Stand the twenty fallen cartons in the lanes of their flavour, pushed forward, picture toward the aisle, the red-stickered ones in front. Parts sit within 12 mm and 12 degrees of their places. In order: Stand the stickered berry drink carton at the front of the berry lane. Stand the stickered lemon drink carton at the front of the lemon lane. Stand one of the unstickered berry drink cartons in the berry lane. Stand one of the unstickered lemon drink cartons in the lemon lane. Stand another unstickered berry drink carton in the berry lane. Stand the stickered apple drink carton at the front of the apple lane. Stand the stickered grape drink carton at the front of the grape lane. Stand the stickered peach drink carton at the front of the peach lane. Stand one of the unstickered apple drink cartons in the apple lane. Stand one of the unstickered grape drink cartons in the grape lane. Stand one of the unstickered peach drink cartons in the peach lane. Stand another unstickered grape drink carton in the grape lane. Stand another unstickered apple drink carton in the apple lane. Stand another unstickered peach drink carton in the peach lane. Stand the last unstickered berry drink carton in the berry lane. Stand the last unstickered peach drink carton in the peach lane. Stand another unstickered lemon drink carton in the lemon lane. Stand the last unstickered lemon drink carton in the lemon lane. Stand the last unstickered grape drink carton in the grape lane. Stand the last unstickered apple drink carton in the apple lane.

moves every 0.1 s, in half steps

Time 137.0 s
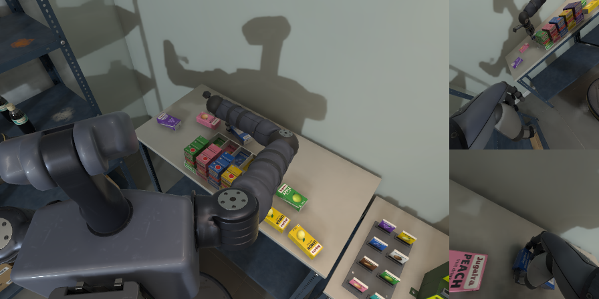C550 R510718459500600500583500555028t515517624i515577626m507543574r490540566l478539559e542660384 L356677381500600500431500428036t515489624i515417625m506457574r490460566l478461559e309642293

Rt500505499i501490499m500500497r500500497l501500497
R501496499t501507499m500500497
R503476494t501508499m500500497r500500497
R506452489m500500497r500500497l500500498
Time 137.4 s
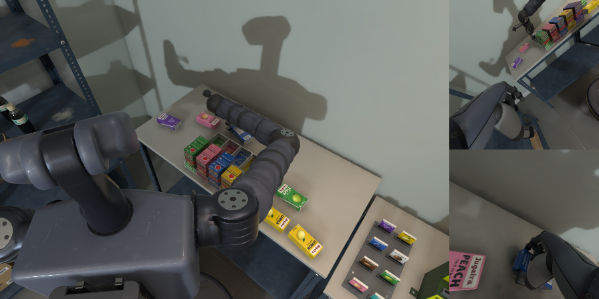C550 R510715458500600500583500556027t515517624i515575625m507543571r490540563l479539556e543659384 L357677381500600500431500428036t515489624i515417625m506457574r490460566l478461559e309642293

R513432482m500500497l500500498
R517420474500498500500m500500497r500500497l500501498e534460488
R520414466500490500500
R521418462500478500500m500500497r500501498l500501498
